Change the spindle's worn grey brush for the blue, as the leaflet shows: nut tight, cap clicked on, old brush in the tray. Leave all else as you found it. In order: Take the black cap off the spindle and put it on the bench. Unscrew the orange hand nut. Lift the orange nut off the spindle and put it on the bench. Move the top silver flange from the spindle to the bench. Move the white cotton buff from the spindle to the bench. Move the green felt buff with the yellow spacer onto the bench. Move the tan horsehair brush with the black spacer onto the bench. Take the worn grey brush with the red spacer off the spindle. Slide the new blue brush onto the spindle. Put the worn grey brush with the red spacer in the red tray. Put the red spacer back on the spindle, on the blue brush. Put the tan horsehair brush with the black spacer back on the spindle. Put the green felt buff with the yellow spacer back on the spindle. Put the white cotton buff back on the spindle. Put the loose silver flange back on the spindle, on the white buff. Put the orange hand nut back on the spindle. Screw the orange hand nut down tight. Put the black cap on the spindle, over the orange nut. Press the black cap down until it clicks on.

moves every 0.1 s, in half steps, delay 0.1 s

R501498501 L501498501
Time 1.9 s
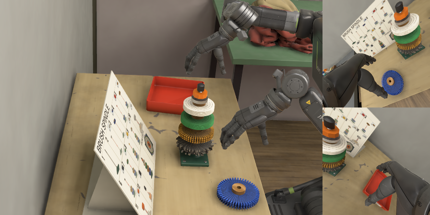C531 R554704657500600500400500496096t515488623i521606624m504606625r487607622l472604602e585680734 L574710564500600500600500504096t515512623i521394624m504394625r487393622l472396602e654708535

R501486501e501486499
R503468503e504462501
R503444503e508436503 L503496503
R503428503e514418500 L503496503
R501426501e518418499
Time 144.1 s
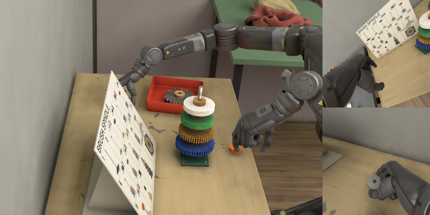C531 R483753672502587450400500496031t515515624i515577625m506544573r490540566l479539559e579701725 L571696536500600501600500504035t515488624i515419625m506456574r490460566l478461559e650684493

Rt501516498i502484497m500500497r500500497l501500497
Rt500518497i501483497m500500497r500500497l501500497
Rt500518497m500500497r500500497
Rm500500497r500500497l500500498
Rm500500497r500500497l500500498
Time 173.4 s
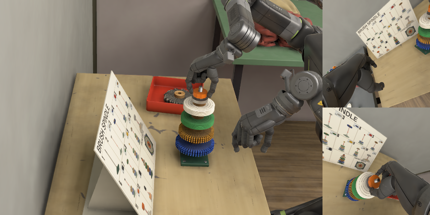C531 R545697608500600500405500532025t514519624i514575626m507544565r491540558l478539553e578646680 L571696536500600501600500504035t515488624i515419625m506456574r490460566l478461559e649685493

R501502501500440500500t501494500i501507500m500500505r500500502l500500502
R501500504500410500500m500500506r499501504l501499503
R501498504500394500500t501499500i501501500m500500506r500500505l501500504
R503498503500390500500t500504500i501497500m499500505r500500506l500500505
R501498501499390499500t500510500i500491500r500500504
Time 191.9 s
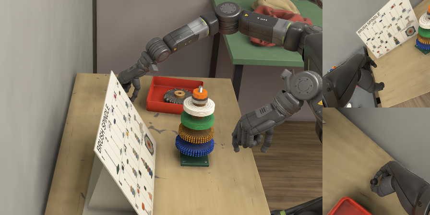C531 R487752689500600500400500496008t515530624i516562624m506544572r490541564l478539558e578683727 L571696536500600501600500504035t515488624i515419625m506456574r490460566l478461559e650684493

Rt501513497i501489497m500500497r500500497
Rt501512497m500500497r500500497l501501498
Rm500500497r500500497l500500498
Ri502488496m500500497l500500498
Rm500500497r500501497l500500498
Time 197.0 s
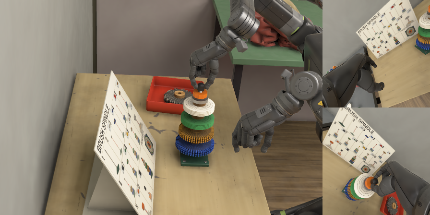C531 R545691608500600500400500496007t516531624i516562625m506545563r490542556l478542551e582638688 L571696536500600501600500504035t515488624i515419625m506456574r490460566l478461559e649685493

R503496503t500499500i500499500
Ri500501500
Rt500499500i500502500
Rt500498500i500502500
R501496501t500497500i500502500
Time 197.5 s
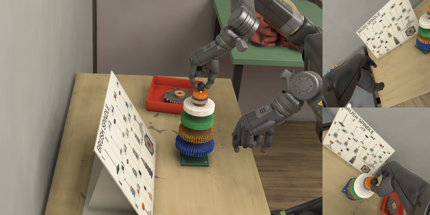C531 R545691608500600500400500496011t515529624i516565625m506545563r490542556l478542551e582638688 L571696536500600501600500504035t515488624i515419625m506456574r490460566l478461559e649685493

Ri500502500
R501494501t500497500i500502500m500499505r500500503l501498502
R503490503i500502500m500498507r500499504l500499503
R503482503m500498507r500498507l501498505
R501476501i500502500m500500506l500499503
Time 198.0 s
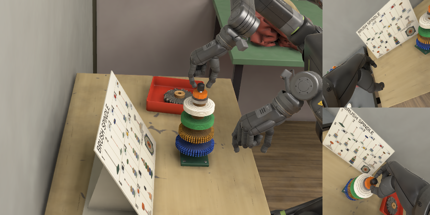C531 R545689608500600500400500496015t515525624i516568625m506543569r490541561l478540554e582638688 L571696536500600501600500504035t515488624i515419625m506456574r490460566l478461559e649685493

R500474503m500500502r500499505l501498503
R503480503i499501500m500500502r500500502l501499503
R503490503m500500502r500500502
hold
Rt500501500i500499500m500501502l500500501
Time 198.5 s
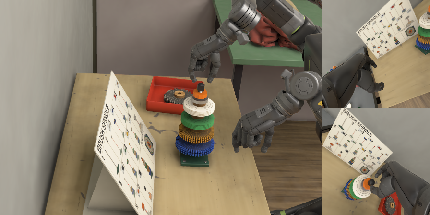C531 R545686608500600500400500496016t515525624i515570625m507543573r490540566l479539559e583637688 L571696536500600501600500504035t515488624i515419625m506456574r490460566l478461559e649685493

R501498501t500503500i500497500
R501496501
Rt500503500i500497500
Rt500499500i500501500
Rt500503499i501496499m500500499r500500499l500501500
Rt500500501i500499500m499500500r499500500
Rt500501500
Rt500506499i500495499m500500498r500500499l500500499
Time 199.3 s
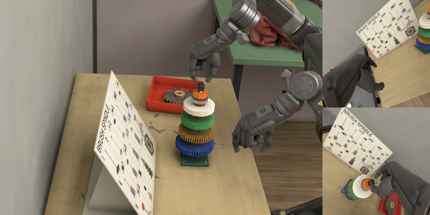C531 R545685608500600500400500496011t515529624i515566625m506543574r490540566l479539559e583637688 L571696536500600501600500504035t515488624i515419625m506456574r490460566l478461559e649685493

Rt500501500i500500501m500501500r501500500l500500501
Rt500501500i500499500l500500501
Rt500505499i500495499m500500499r500500499l500500499
Rt499500500i500498500m500500501r499500500l501500500
Rt500503499i500496499m500500499r500500499l501500499
Rt500500501i500499501m500500501r500500501l500500501
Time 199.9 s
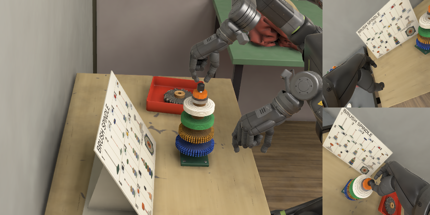C531 R545685608500600500400500496004t515533623i516562625m506544573r490540565l479539559e583637688 L571696536500600501600500504035t515488624i515419625m506456574r490460566l478461559e649685493

Rt500501501i500498501m500500501
Rt500501501i500498501
Rt500503500i501495500
Rt500504500i501494500
Rt500504500i501494500
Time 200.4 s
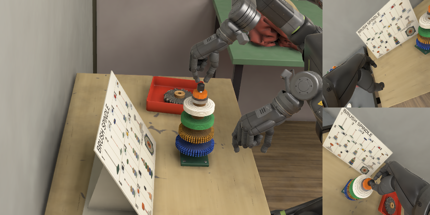C531 R545685608500600500400500496000t515536624i516557626m506544574r490540566l478539560e583637688 L571696536500600501600500504035t515488624i515419625m506456574r490460566l478461559e649685493

Rt500504500i501495499
Rt500504500i500496499
Rt500504500i500498500
Rt500501500i500499500
Rt500507498i501492498m500500499r500500499l501500499
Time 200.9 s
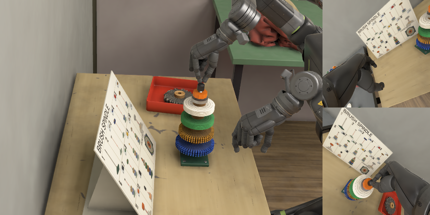C531 R545685608500600500400500496000t515540625i517553626m506544574r490540566l478539560e583637688 L571696536500600501600500504035t515488624i515419625m506456574r490460566l478461559e649685493

Rt501513496i502486495m500500497r500500497l501500497
Rt500506498i500496498
Ri501496499m500500497r500500497l500500497
Rm500500497r500501498
R503500503m500500497r500501498l500501498
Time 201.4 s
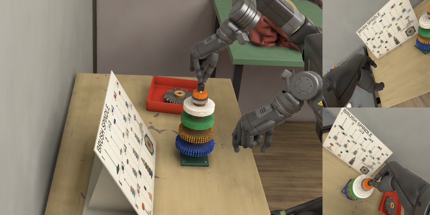C531 R545685608500600500400500496000t515541624i517552626m506544571r490540562l479539556e583637688 L571696536500600501600500504035t515488624i515419625m506456574r490460566l478461559e649685493

R503504503i501495498
R501510504
R501512504
R503514503t501504498
R504518501t501507497i501492497
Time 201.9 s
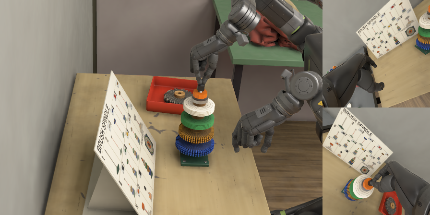C531 R544687608500600499400500497000t515541624i517552625m506544568r490541561l479540555e583637688 L571696536500600501600500504035t515488624i515419625m506456574r490460566l478461559e649685493

R504524501
R504528501t501508498
R503530503
R504530504i501491497
R503532503t501508498
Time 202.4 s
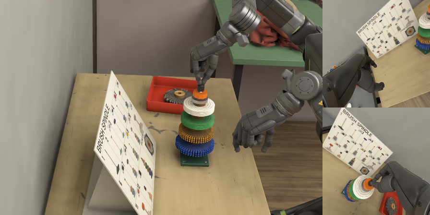C531 R544687608498600499400498497000t515541624i517552625m506544568r490541561l479540555e583638689 L572696536500600501600500504035t515488624i515419625m506456574r490460566l478461559e649685493

R503532503
hold
hold
R503514503t501502500i501496499l500500501
R504494504t500480503i498519503m500500503r500500502l500500502
R506464508t500455501i497544500m500500505r500499503l500498503
